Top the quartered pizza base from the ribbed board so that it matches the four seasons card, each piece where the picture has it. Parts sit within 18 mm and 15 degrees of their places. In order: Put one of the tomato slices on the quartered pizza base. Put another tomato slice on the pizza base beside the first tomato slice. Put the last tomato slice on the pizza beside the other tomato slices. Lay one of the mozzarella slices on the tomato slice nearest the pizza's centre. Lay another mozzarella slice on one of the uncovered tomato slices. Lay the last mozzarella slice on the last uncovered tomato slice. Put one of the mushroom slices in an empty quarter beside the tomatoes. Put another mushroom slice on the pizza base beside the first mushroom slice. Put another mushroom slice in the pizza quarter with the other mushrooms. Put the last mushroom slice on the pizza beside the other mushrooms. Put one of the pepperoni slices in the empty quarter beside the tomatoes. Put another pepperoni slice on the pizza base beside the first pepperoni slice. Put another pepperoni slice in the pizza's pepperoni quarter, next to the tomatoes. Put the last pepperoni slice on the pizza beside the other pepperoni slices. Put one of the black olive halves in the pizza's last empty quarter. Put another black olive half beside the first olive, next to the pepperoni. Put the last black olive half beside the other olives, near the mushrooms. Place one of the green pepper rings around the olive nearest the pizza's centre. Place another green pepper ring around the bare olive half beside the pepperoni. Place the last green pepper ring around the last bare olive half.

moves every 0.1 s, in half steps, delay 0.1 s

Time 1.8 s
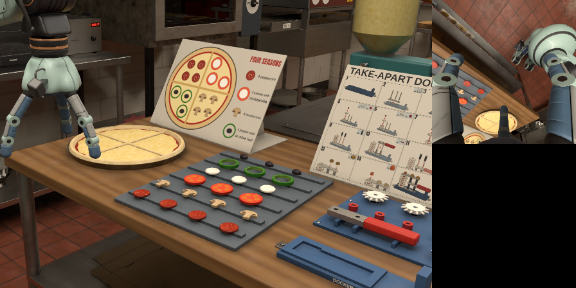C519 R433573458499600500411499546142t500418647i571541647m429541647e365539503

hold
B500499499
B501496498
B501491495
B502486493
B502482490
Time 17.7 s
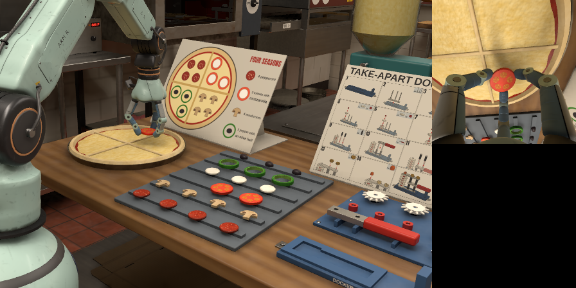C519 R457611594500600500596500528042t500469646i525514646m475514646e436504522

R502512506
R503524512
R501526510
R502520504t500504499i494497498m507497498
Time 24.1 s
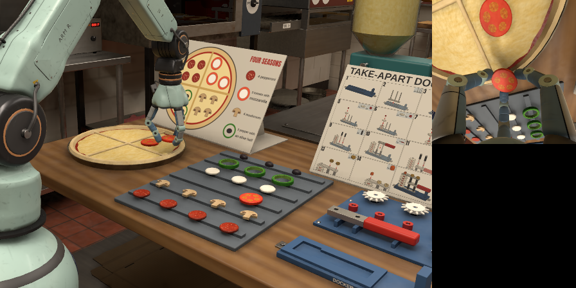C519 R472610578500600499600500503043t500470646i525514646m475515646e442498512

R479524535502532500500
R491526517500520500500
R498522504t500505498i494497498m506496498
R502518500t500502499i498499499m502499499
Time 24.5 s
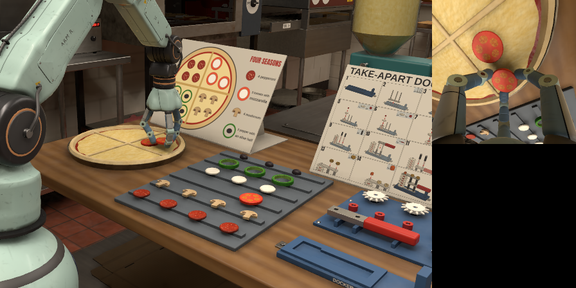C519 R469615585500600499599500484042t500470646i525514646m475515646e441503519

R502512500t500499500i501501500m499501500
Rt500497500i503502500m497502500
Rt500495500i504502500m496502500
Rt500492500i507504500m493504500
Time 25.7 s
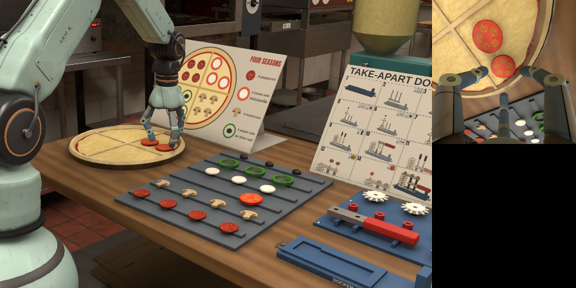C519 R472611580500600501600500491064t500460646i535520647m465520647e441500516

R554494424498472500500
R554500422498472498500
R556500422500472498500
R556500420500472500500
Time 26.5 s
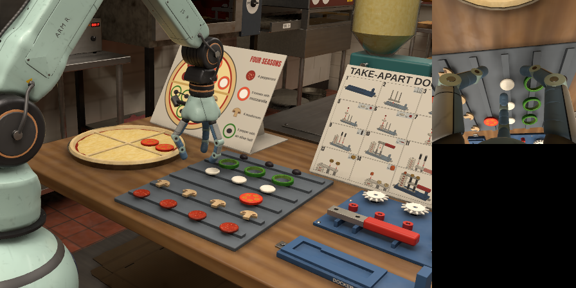C519 R495610546500600501594500533064t500460646i535520647m465520647e449491498

R554500422498472500500
R556500422498472498500
R554502422498474498500
R554504422498474500500
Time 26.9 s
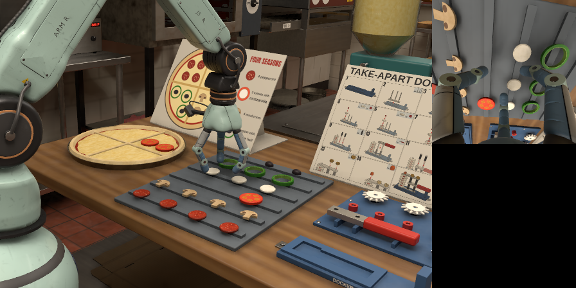C519 R509610526500600500584500555064t500460646i535520647m465520647e455490489

R556506422498472500500
R551508425500472498500
R545510433500472498500
R533508452498472498500
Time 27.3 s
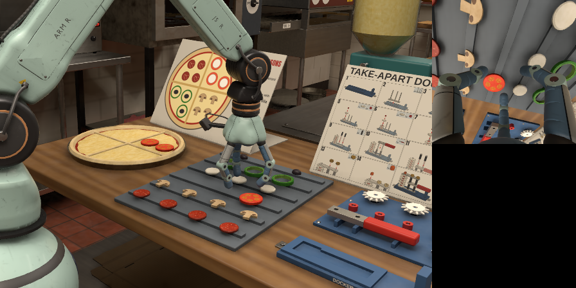C519 R519611511500600501572500569064t500460646i535520647m465520647e459491485

R522504469498474498500
R511500485498484500500
hold
hold
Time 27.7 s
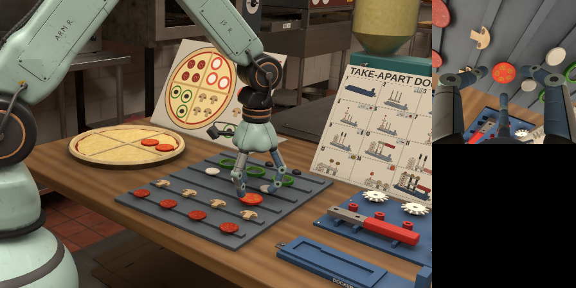C519 R523612505500600500561500580064t500460646i535520647m465520647e462492482

hold
R500516500
R500532500i499500500m501500500
R500532500t500503500i494497499m506497499
R500524500t500504500i496498500m504498500
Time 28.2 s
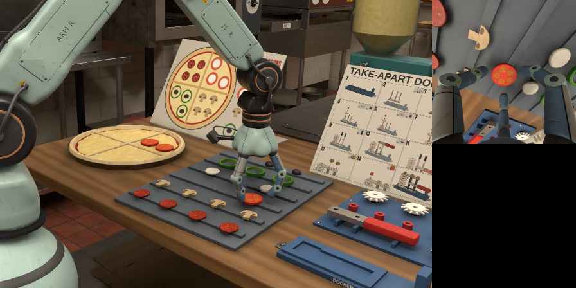C519 R523616505500600500561501579064t500460646i535520647m465520647e464493483

R500516500t500511500i490494500m510494500
Rt500508500i494497500m506497500
R500502500t500503500i495497499m505497499
Rt500505498i491495497m509495497
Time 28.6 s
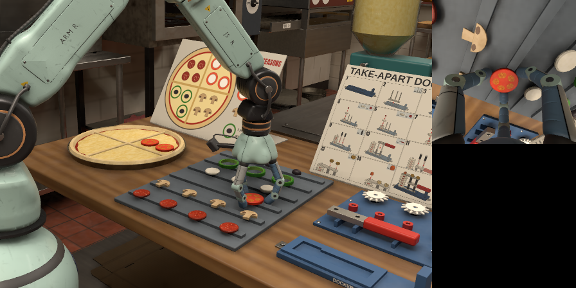C519 R523619505500600500561500579049t500468646i528516647m471516647e466495484

Rt500507498i488493496m512493496
hold
R498498500t500507498i490494497m510494497
R498482502
R497464508
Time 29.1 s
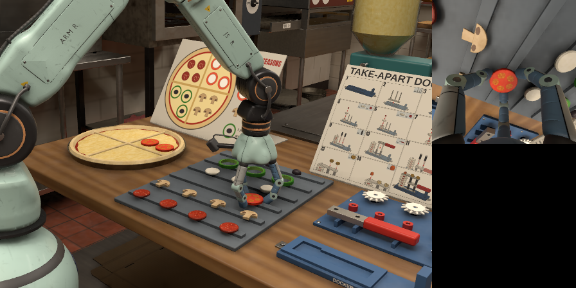C519 R523619505500600500561500579046t500469646i526515646m473515646e465495484

R484458527500506500500
R470462552500512500500
R459478575500512500500
R451492591500512500500
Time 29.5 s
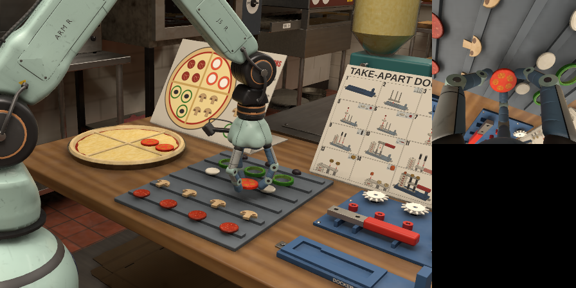C519 R520611511500600500564500577044t500469646i526514646m473514646e460491484

R447498596502514500500
R445500596502514500500
R445500594502512502500
R445500596502512502500
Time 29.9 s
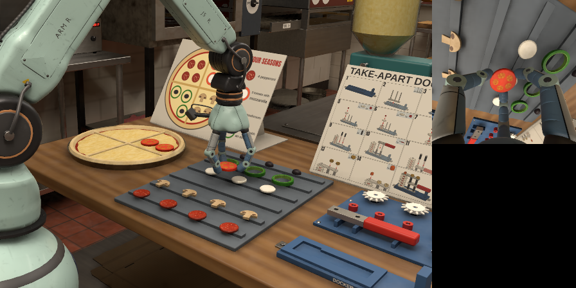C519 R509610532501600500572500570044t500470646i526514646m474514646e455491492

R447500596502512502500
R447500594500512502500
R447500594500514500500
R447500594502514500500
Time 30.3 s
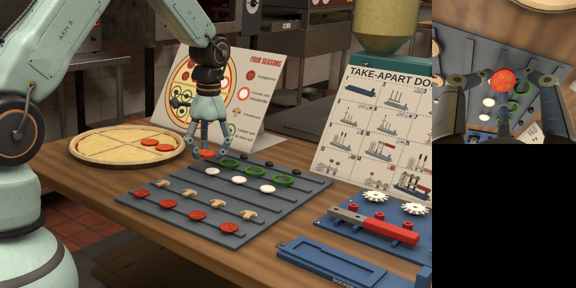C519 R497610553500600499578500563043t500470646i526514646m474514646e451494501

R447500596502512500500
R447500594502512502500
R447500594502512502500
R447500594502512500500
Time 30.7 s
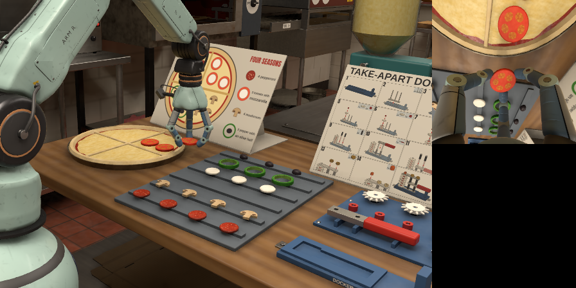C519 R485610574500600499584500554043t500470646i526514646m474514646e447500512

R447502594502512500500
R447502592502514500500
R452504585502514500500
R461508571502512500500
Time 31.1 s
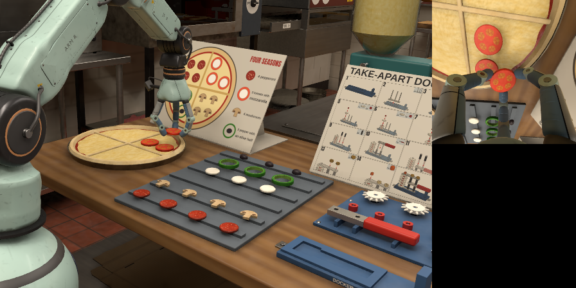C519 R473610595500600499589500546043t500470646i526514646m474514646e443509523

R470516552500512502500
R482524533500512502500
R491526517
R498524506t500504499i494496498m506497498
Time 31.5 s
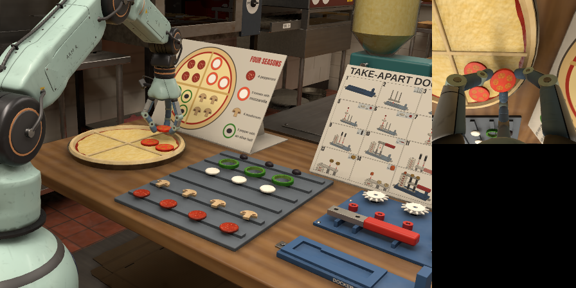C519 R467613607500600499593501537043t500470646i526514646m474514646e440518531

R500518500t500501499i498499499m502499499
R502510498t500499500i501501500m499501500
Rt500497500i503502500m497502500
R500502500t500495500i504503500m496502500
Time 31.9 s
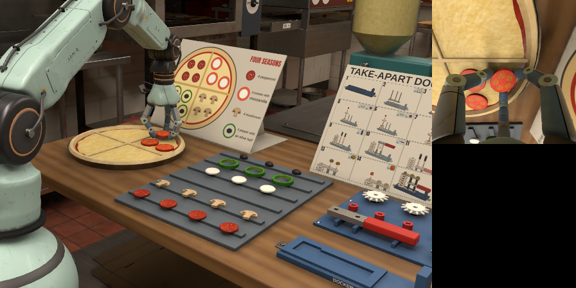C519 R466617608500600500593500536045t500469645i526514646m473514646e440520532

Rt500492500i507505500m493504500
Rt500494501m495504501
hold
R500496500
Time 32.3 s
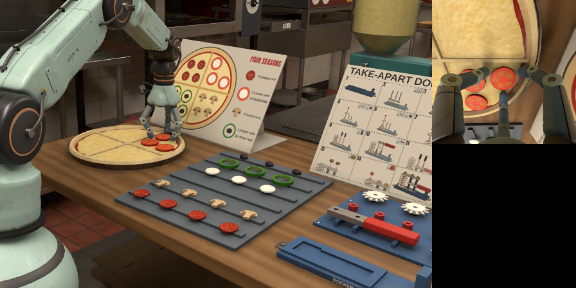C519 R466618608500600500593500536058t500462646i532518646m468518646e440521532

R502482498i502502501m499501500
R505466492t500505500i497499501m505497500
R518464467500494498500
R532472444500486498500t500505500
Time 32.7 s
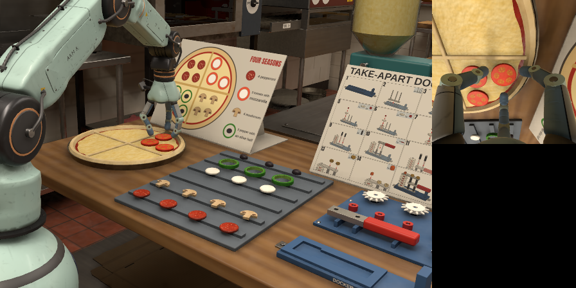C519 R467614607500600500593500536061t500462647i534519647m467519647e440518531

R541484427500482500500i497498499m503498499
R546496419500482500500t500506499i492496498m507496498
R546500419500482500500t500501500i498499500m500501500
R546500419500482500500m499501500
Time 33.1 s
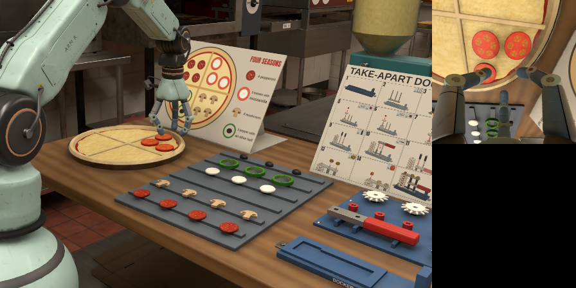C519 R475610592500600500588499547049t500467646i529516646m473516646e443507521

R546500419498482500500m497502501
R546500417498482500500i502501500
R546500417498482500500t500499500
R546500419498484500500
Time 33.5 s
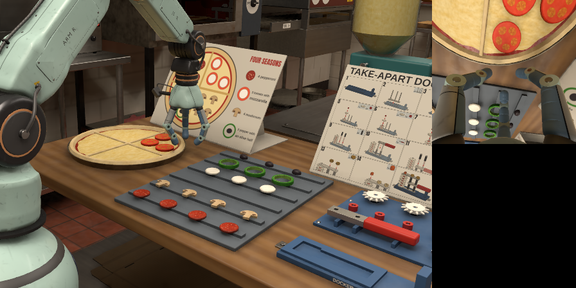C519 R485610574500600501580500559049t500468646i528516647m472517646e447500511

R546502419500484498500
R544504421500482498500
R542508423498482500500
R539510431498482500500
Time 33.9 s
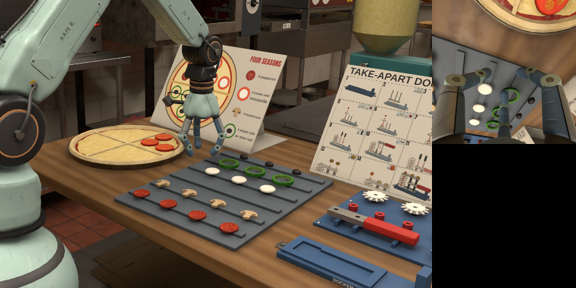C519 R495611556500600501572499570050t500467646i529517646m472517647e450495503

R530508448498482500500
R518504467498484500500
R509502485
R502500496500498498500
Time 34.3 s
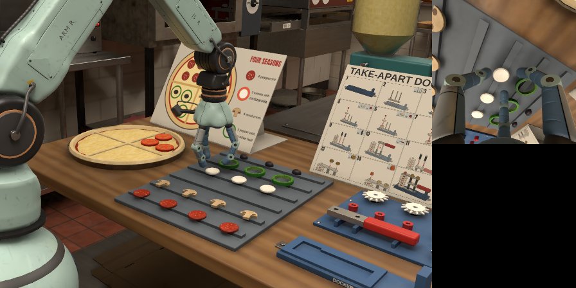C519 R501612544500600500562500579050t500467646i529517646m472517647e453493498

hold
hold
R502516500
R504530500m501499500
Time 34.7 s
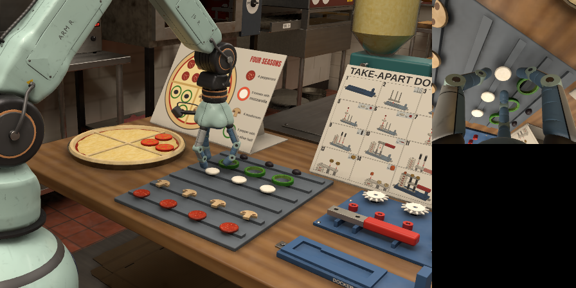C519 R502612544500600500561499579050t500467646i529517646m472517647e453493498

R504530500t500504499i495497499m505497499
R502524500t500504500i496498500m504497500
R500516500t500511500i490494500m510494500
Rt500510501i491495501m509495501
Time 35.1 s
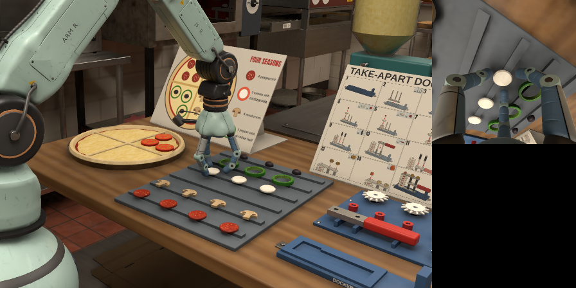C519 R502618544500600500561500579044t500470646i526515646m475515646e456496500

Rt500501500i499499500m501499500
R498502500t500503498i495497497m505497497
Rt500506497i491495495m509494495
Rt500508497i489494495m511494495
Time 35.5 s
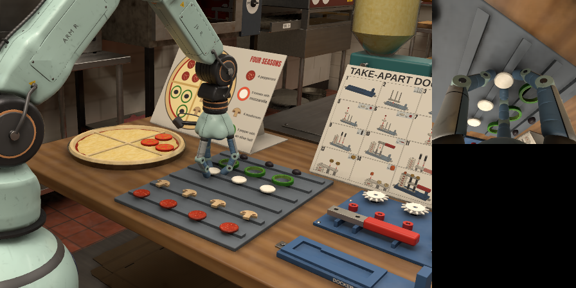C519 R502619544500600500561499579034t500475647i522512646m479512647e456496500

R500496500i491495497
R500480502
R496464506
R478460525
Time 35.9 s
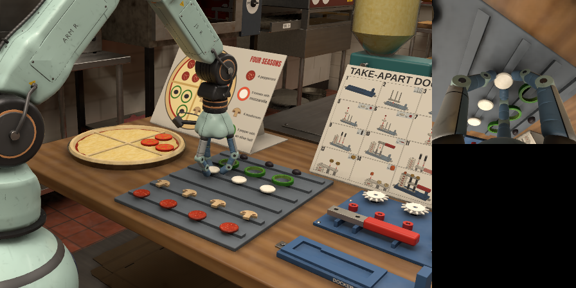C519 R502617544500600500561500579030t500476646i520511646m481511646e455496500

R461464545
R445478564
R434492576500500502500
R430498579500502502500
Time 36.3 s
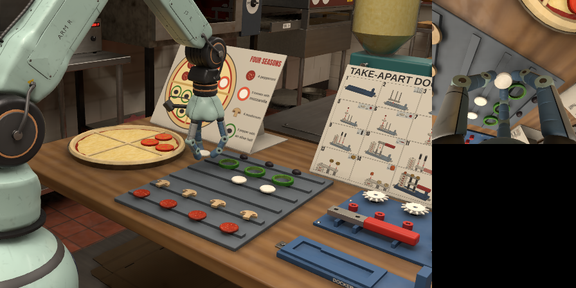C519 R495610553501600500561499579029t500477646i520511646m481511646e450493501

R430500581
R432500579
R432500579
R432500579
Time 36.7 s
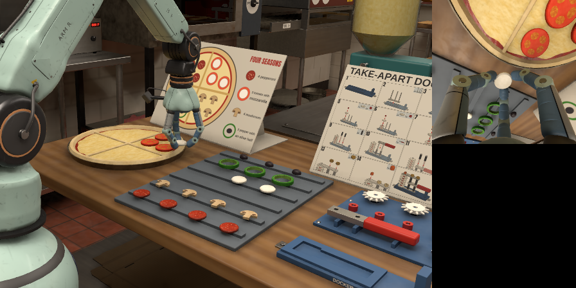C519 R479610571501600500562500579028t500477646i520511646m482511645e444496509

R430500579
R437502572500502502500
R448506560
R461512547
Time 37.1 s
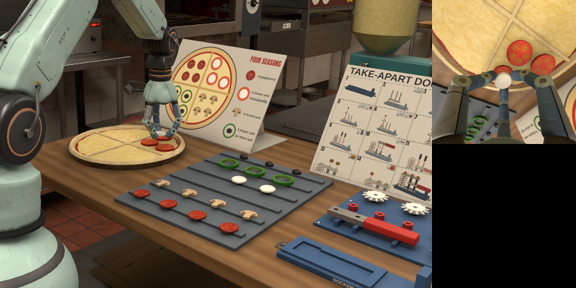C519 R465610588500600499562500578028t500477646i520511646m482511645e438502518

R472516532m507495497
R485522515
R496522504t500504498i494497497m506497497
R500518500t500501499i498499499m502499499
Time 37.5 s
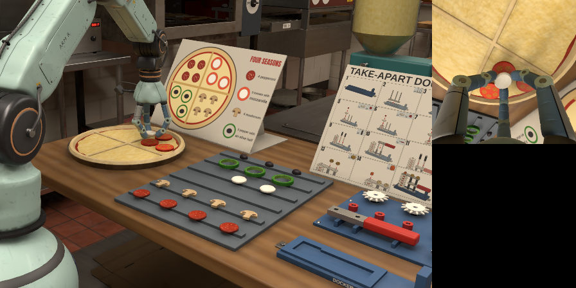C519 R458613595500600499563500578028t500477646i519511646m481510645e436506524

R502512500t500499500i501501500m499501500
Rt500497500i503502500m498502500
Rt500495500i505503500m496503500
Rt500493501i506503501m493504501
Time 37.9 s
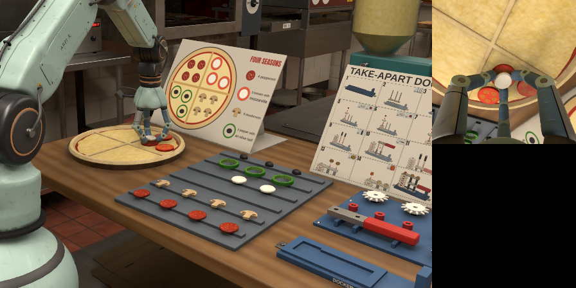C519 R458616595500600500563500578032t500475646i521512646m480511646e437508525

Rt500495501
R500496500i503502501
R502482498
R509468491t500498500i502502500m498502500
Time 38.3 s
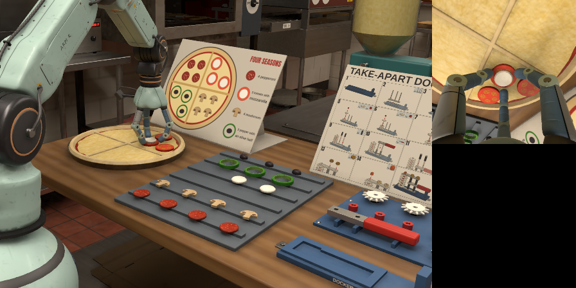C519 R458616595500600500563500578044t500469646i526515647m474515646e437507525

R526470472
R546480451
R561490436
R567498431m499500500
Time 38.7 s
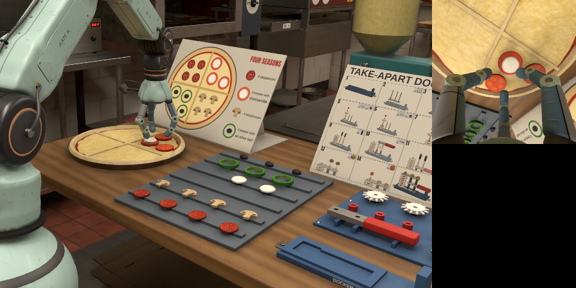C519 R464610589500600500563500578049t500468646i528516647m472516646e438502519

R567500429
R567500429
R569500429500498498500
R569500429
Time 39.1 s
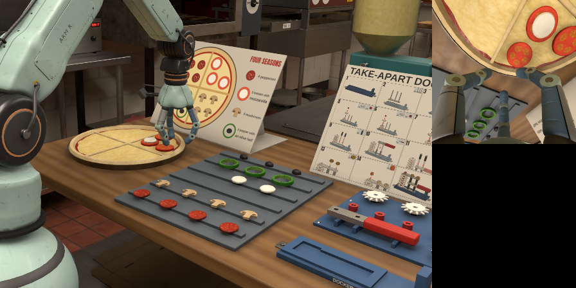C519 R478610574499600500562500578049t500467646i528517647m471516646e444497511

R567500427
R567500429
R569500429
R569502427
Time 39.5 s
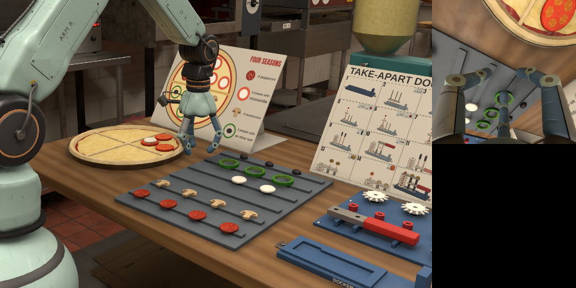C519 R493610558500600501562500579050t500467646i528517647m471516647e450495503

R567504429
R567504431
R563508436498498498500
R554510442
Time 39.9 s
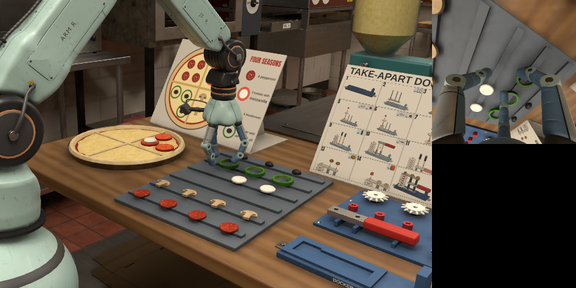C519 R508610542500600501562500579050t500467646i528517647m471516647e456495497

R541508455
R528504472
R513502487
hold
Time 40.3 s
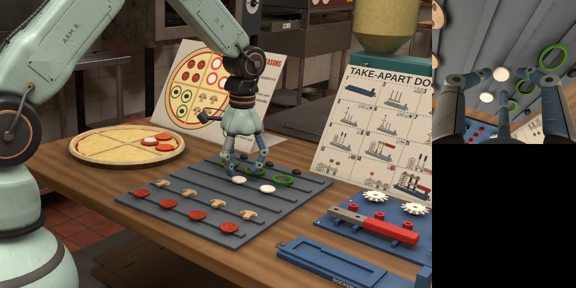C519 R518612532500600500561500579050t500467646i528517647m471516647e461496493

hold
hold
hold
R500514500
